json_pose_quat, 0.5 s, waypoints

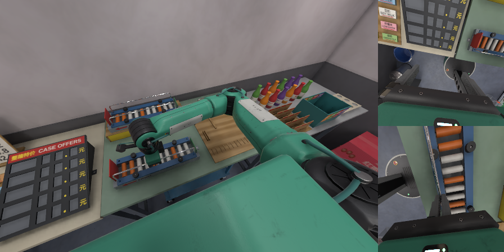R 398 15 961, 4 0 -100, 100 -1 4, 5. L 352 414 1173, 0 0 -100, 0 -100 0, 110. Base. Head -22 50. Camera 126 -27 1475, 59 -24 -77, -37 -93 0
{"right": {"position": [0.398, 0.015, 0.961], "rotation": [0.013, 0.711, 0.703, 0.015], "gripper": 0.005}, "left": {"position": [0.352, 0.414, 1.173], "rotation": [0.001, 1.000, 0.000, -0.001], "gripper": 0.110}, "base": [0.000, 0.000, 0.000], "head": [-0.384, 0.871]}

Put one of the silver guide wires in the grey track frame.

{"right": {"position": [0.398, 0.015, 0.940], "gripper": 0.000}, "head": [-0.383, 0.871]}
